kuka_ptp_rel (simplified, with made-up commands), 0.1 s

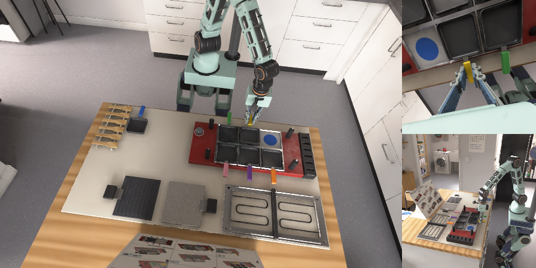R joints -27 15 12 120 -4 45 41, 348 245 67, 1 0 -100, 1 -100 0, 16. Torso joints 354. Base. Camera 1036 79 892, -57 -5 -82, -13 99 4

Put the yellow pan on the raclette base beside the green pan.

PTP_REL {A1 -0.48, A2 0.36, A3 -0.16, A4 -0.06, A5 -0.66, A6 -0.05, A7 0.81}
GRIP(33.7)
